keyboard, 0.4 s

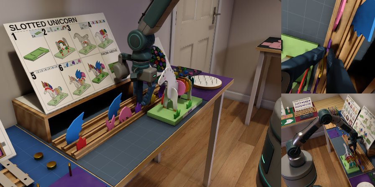R 1 421 839, 0 100 0, -80 -1 60, 11. Base. Camera 471, 0 41 91, 100 0 0

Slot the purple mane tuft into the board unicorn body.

> d2 f11 s1 x11
